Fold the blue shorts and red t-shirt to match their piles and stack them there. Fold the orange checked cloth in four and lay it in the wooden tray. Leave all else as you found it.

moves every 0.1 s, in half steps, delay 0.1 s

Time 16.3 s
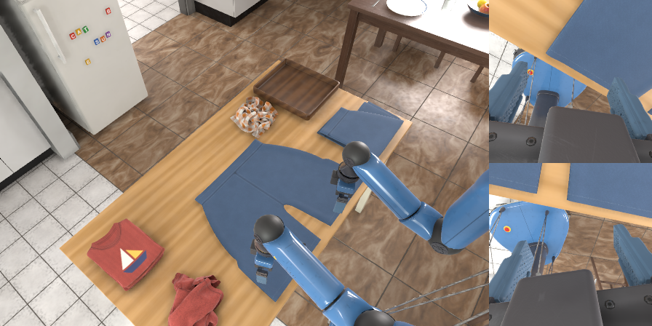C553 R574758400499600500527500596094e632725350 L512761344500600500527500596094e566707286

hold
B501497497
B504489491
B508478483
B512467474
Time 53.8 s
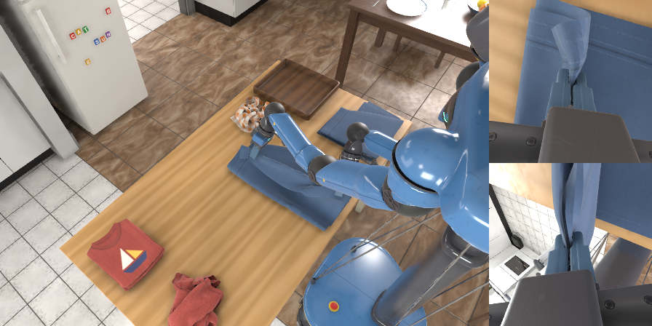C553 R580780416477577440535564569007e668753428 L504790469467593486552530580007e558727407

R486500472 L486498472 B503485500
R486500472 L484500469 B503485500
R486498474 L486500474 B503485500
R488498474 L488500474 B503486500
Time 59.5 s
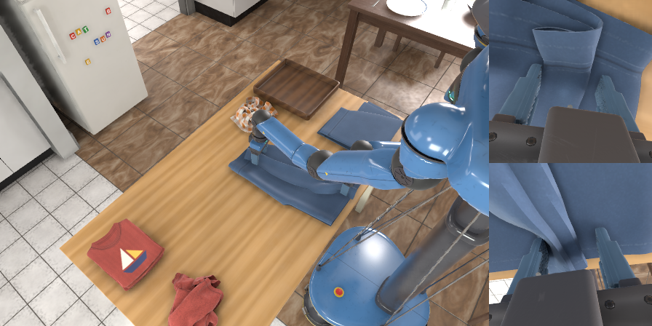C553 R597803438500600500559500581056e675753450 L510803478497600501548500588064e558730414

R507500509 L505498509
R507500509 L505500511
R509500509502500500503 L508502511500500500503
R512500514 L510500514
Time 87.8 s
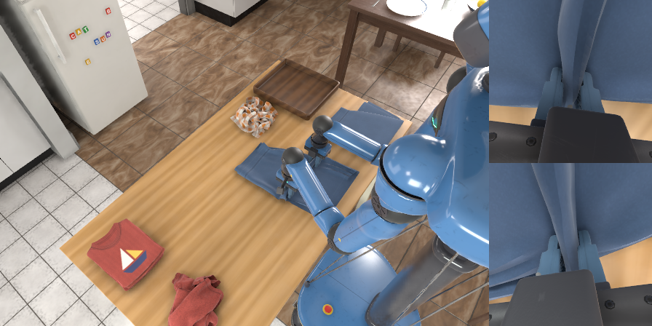C553 R567804471500600500422499563016e637754433 L537805433500600500578500437016e571752362

hold
hold
R500510500500500498494 L500510498498500500494
hold
R500508502500500500500 L500508498
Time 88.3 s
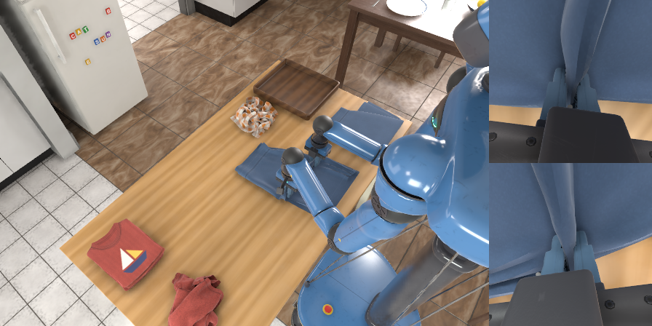C553 R567804471500600500422500563013e637754433 L537805433500600500578500437013e571752361

hold
R500508502500500500494 L500508498498500498493
hold
hold
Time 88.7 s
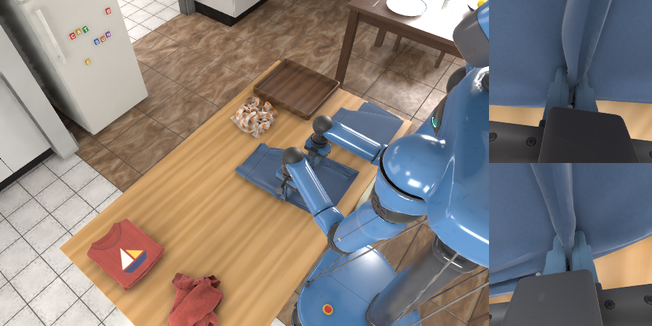C553 R567804471500600500422500563010e637754433 L537804433500600500578500437010e571752362

hold
R500510500500500500495 L500508498500500500495
hold
R502508500
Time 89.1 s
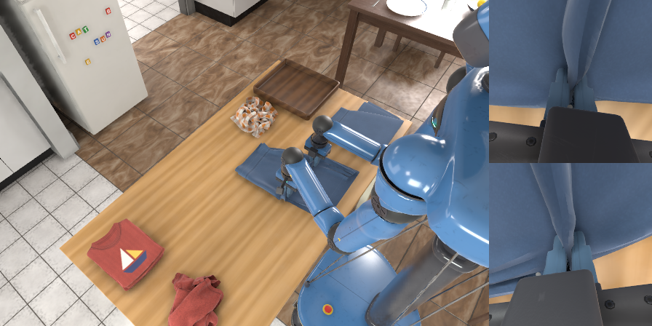C553 R567804471500600500422500563009e637754433 L537804433500600500578500437009e571752362

L501510496
hold
hold
L500508498
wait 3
R502506500 L501506496
R502494500e500486500 L501494496e500486498
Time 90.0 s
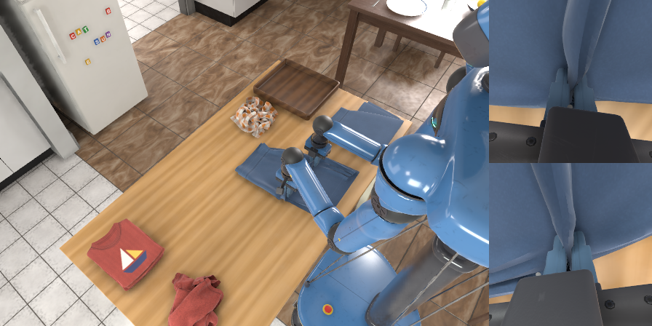C553 R567804471500600500422499563009e637754433 L537804433500600500578500437008e571752362

R502478500e500470500 L500478498e500470498
R500464500e500460500 L500464498e500460500
R500450500e498458500 L500450498e500458500
R500448500e498458500 L500450498e500458502
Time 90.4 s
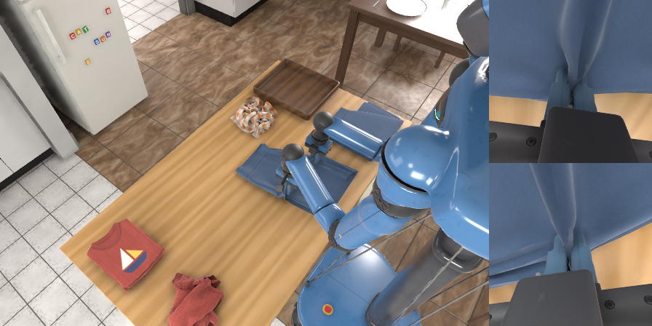C553 R567798471500600500422500563009e638748433 L537798433501600500578499437008e571747361

R500458500e500460500 L500458500e500460502
R500462500e500460500 L500462500e500460502
R500460500e500460500 L500460500e500460500
R500458500e500460500 L500458500e500460500
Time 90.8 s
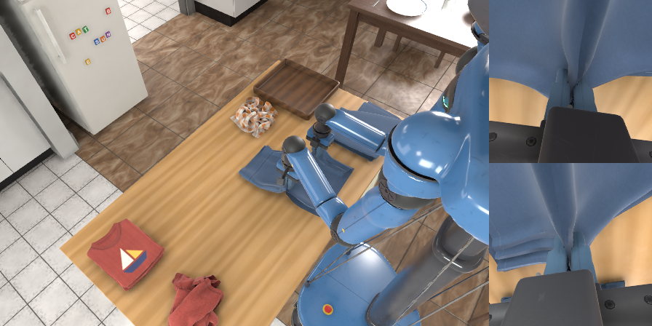C553 R567788471500600500422500563009e637739433 L537788433500600500578499437008e571738361

R502460500e500460500 L500458500e500460500
R502462500e500460500 L502460500e500460500
R500464500e500460500 L502462500e500460500
R500470500e500460500 L500470498e500460500
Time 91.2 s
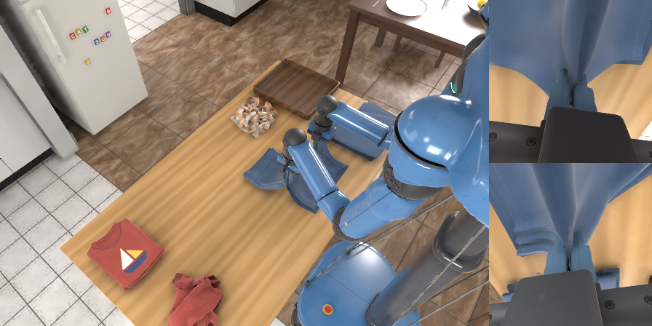C553 R567779471500600500422500563009e638730433 L537779433500600500578500437008e571729361

R500482500e500472500 L500484498e500472500
L500496500
hold
hold
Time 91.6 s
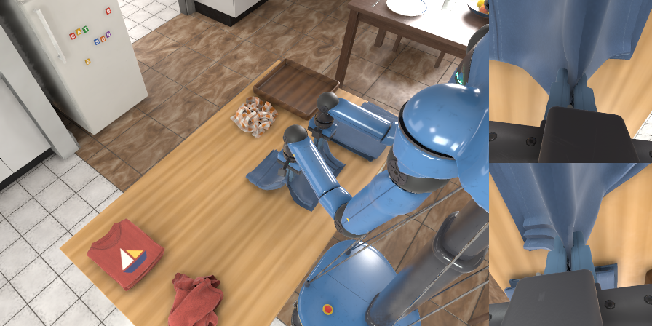C553 R567776471500600500422500563009e638724433 L537776433501600500578499437008e571723361

hold
hold
R500486500504500503500 L500486498501500504500
R500472500505500507500 L500472498505500507500
R502460498508500511500 L500460498508500511500
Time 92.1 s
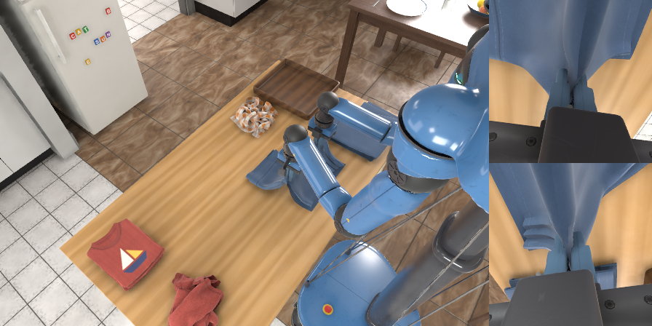C553 R567775471499600501422498563009e638724433 L537775433499600500578501437008e571723361

R502450498512500514500 L500450498512500514500
R502444500512500516500 L502444500512500516500
R502444500512500516500 L500444500512500516500
R500446502512500514500 L498444500512500516500
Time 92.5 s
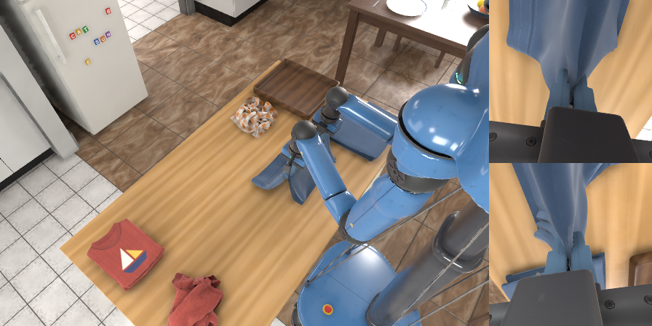C553 R567764471489599509423486562009e643725430 L537765433489599508577514438008e574724356

R498446502512500514500 L498446500512500516500
R498446500512500516500 L498444500512500516500
R500446500512500516500 L500444500512500516500
R500444500514500516500 L502446500512500516500
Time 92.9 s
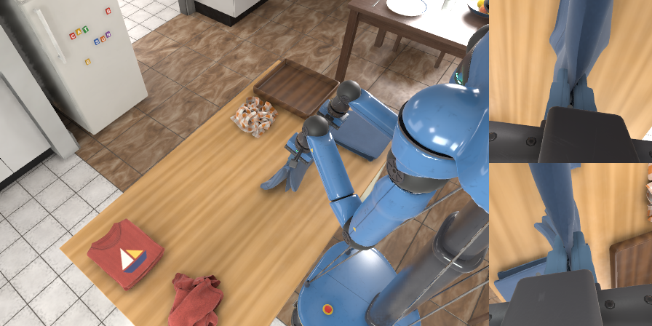C553 R567752471478596518426471560008e648725428 L537752433478596518574529440008e576724353

R500444500514500516500 L500446500512500516500
R500446500512500516500 L500444500514500516500
R500446500512500514500 L498444500514500516500
R500446500514500514500 L498444500512500516500
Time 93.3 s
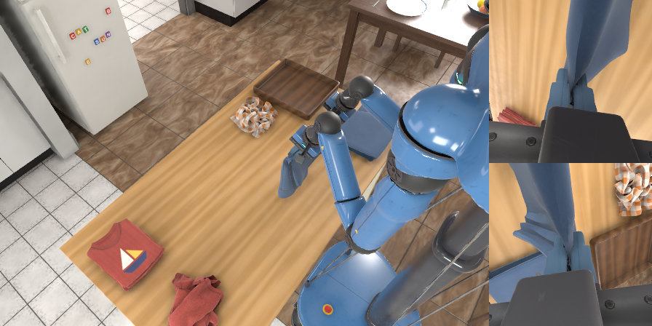C553 R567740471466590527430457557008e651725426 L537740433466590527570543443008e577725350

R500448500512500516500 L498446500512500514500
R500456502510500514500 L500456500510500512500
R500468502507500509500 L500470500507500509500
R500484500503500505500 L500484500503500507500
